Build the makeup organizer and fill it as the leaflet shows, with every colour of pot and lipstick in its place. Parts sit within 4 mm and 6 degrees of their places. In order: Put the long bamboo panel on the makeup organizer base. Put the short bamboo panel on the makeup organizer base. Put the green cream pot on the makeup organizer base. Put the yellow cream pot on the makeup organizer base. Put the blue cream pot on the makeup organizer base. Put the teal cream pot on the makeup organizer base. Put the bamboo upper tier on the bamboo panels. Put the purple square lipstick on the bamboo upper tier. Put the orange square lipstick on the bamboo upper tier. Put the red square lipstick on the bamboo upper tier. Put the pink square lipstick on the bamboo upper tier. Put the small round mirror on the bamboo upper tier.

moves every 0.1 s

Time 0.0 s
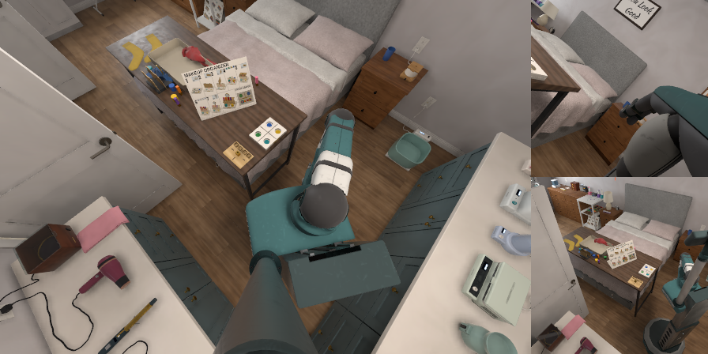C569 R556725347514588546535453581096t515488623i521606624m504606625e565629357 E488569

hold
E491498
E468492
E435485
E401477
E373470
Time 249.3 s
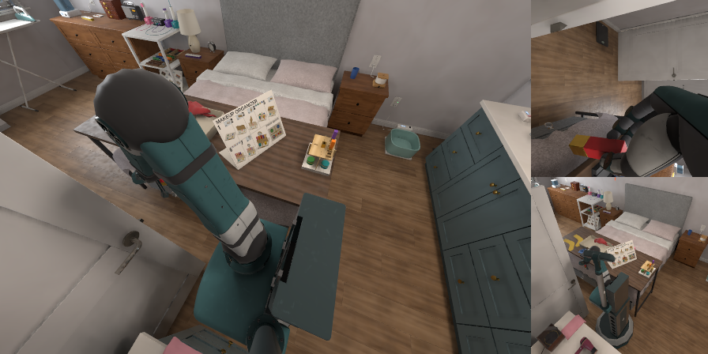C555 R387648358499580560401507488015t515530624i522560626m504561625e460533304 E430555

B450499515
B443499519
B437499522
R500500499 B433498523
B433498524
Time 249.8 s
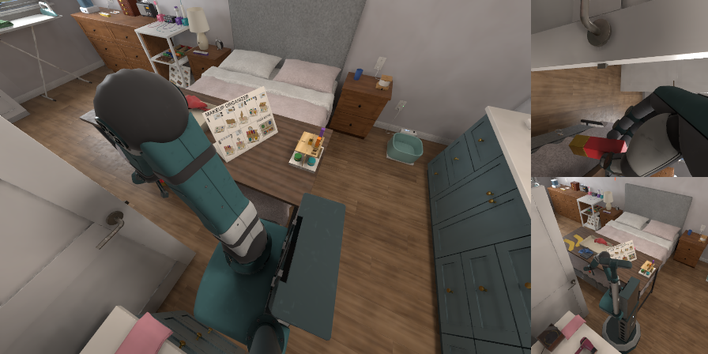C555 R386648358498580560401507488015t515530624i522560626m504561625e458533305 E430555

B435499523
B440499520
B447499519
B457499516
B469499511
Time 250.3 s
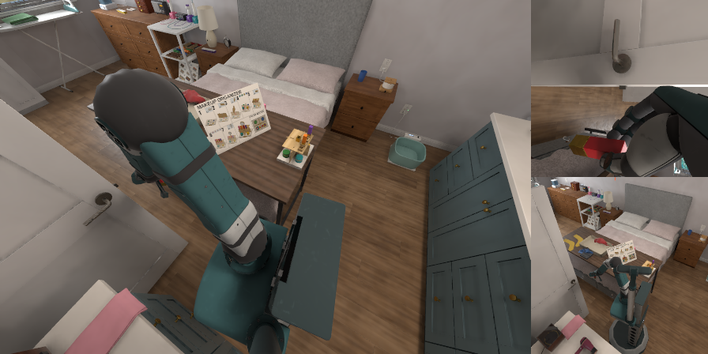C555 R386648358498580560401507488015t515530624i522560626m504561625e459533304 E430555

B482500506
B492500503
R499501501 B493500506
B487500514
B477499523
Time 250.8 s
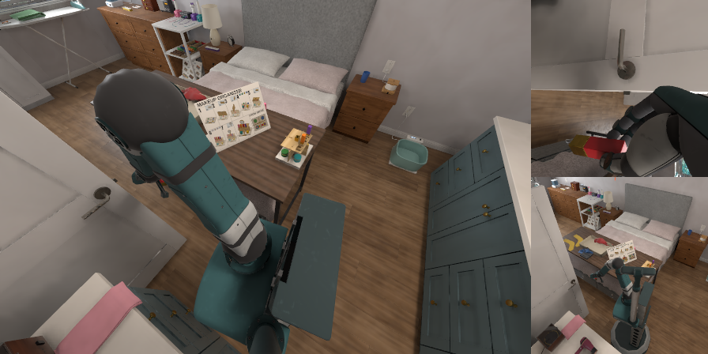C555 R387648358498580560401507488015t515530624i522560626m504561625e461533304 E430555

R502498499 B468499529
B460499534
B453498539
B446498547
R501499498 B440497552
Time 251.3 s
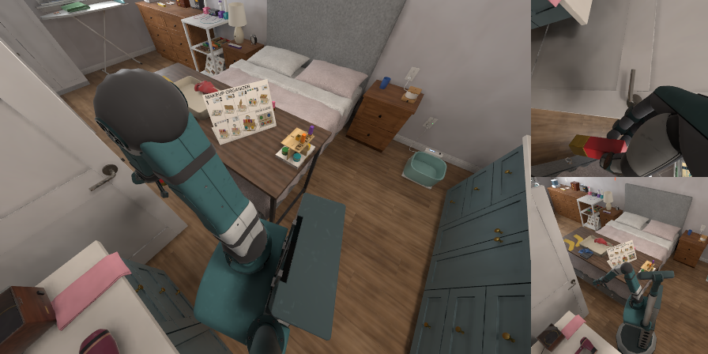C555 R386648358498580560401507488015t515530624i522560626m504561625e459533305 E430555

B435497557
B431496560
B428496562
B426496564
B426496564
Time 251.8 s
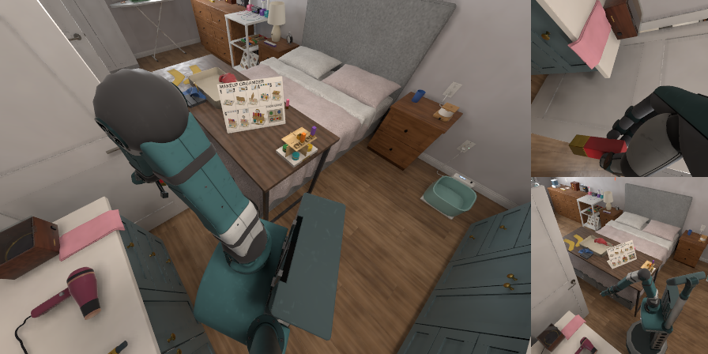C555 R386648358498580560401507488015t515530624i522560626m504561625e458533305 E430555

B426495565
B428495564
B431496560
B435496555
B440496553
